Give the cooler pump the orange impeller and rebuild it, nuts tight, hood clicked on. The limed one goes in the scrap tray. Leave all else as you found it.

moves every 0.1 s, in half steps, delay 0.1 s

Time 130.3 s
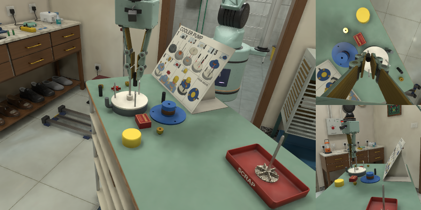C530 R484578443500600500403500525014e544425519

R501526508
R500520503
R500518500
R500520500
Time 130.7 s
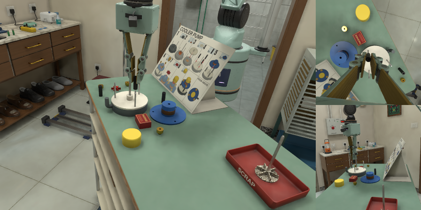C530 R485583445500600500403500525014e542426518

R502532501
R501550498
R500568497
R500574500
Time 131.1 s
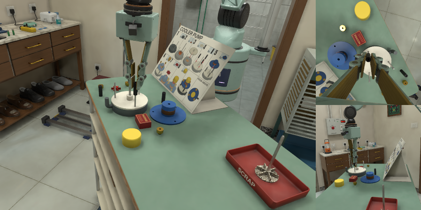C530 R485590445500600500403500525014e540429516

R500552500
R502524501497500500515
R502506501
hold
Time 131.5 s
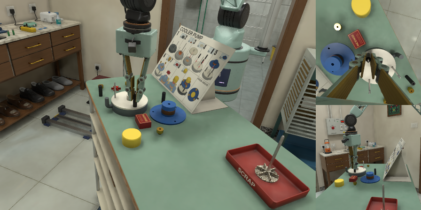C530 R485601445500600500403500525014e537435512

hold
hold
hold
hold
